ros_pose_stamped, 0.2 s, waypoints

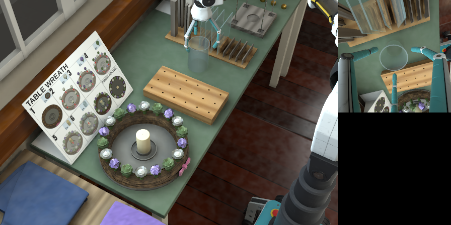R 648 -314 916, 0 0 -100, -71 71 0, 111, tips 0 -62 200, 54 31 200, -53 31 199. Base. Camera -1 936 2229, 33 -52 -78, -85 -53 -1
pose: {position: {x: 0.6477, y: -0.3144, z: 0.9161}, orientation: {x: -0.382, y: 0.924, z: -0.001, w: 0.001}}
gripper: {position: 0.1110}
thumb: {thumb_x: 0.0000, thumb_y: -0.0621, thumb_z: 0.1996}
index: {index_x: 0.0537, index_y: 0.0309, index_z: 0.1997}
middle: {middle_x: -0.0534, middle_y: 0.0308, middle_z: 0.1993}
base: {forward: 0.0000, left: 0.0000, turn_left: 0.000}

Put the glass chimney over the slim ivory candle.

pose: {position: {x: 0.6490, y: -0.3133, z: 0.8738}, orientation: {x: -0.380, y: 0.925, z: -0.001, w: 0.002}}
thumb: {thumb_x: 0.0000, thumb_y: -0.0623, thumb_z: 0.1996}
index: {index_x: 0.0536, index_y: 0.0307, index_z: 0.1996}
middle: {middle_x: -0.0537, middle_y: 0.0310, middle_z: 0.1993}
base: {forward: -0.0002, left: -0.0002, turn_left: 0.000}
